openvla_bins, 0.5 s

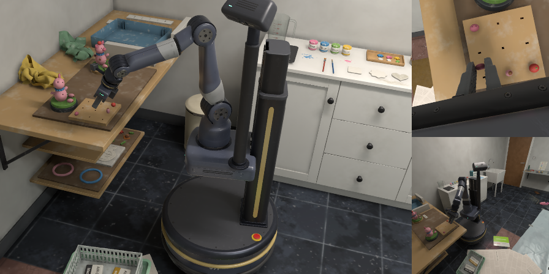R -440 -135 1888, -53 58 62, 20 -63 75, 17. Base. Camera 1095, 5 -82 -57

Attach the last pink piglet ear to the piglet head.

65 81 112 193 106 108 31 128 128 128
